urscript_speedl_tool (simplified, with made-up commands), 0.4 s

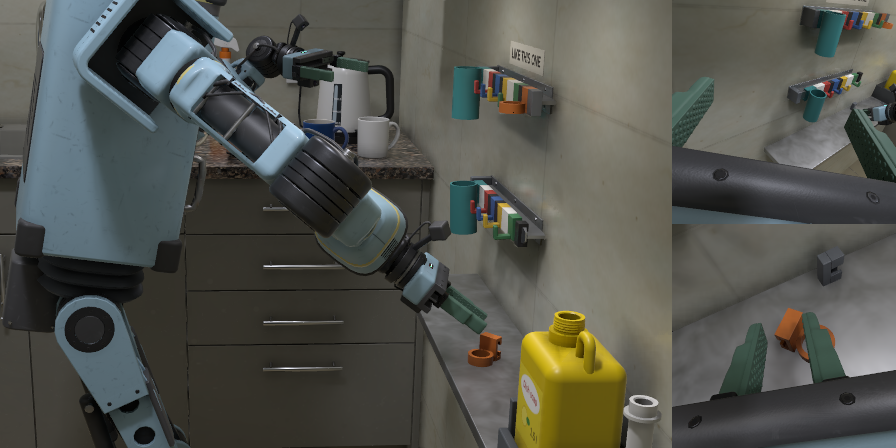R 225 514 1396, 81 57 -13, -16 -1 -99, 31. L 23 203 1989, 81 7 -59, -59 9 -80, 110. Base. Camera 572, 0 25 97, 100 -2 0

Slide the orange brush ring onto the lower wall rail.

right: speedl(in_tool([0.003, 0.018, 0.005, 0.58, -0.01, -0.42]), a=5)
right: rq_move(174)
left: speedl(in_tool([0.000, 0.000, 0.000, 0.00, 0.00, 0.00]), a=5)
left: rq_move(0)
set_base([0.000, 0.000, 0.000])
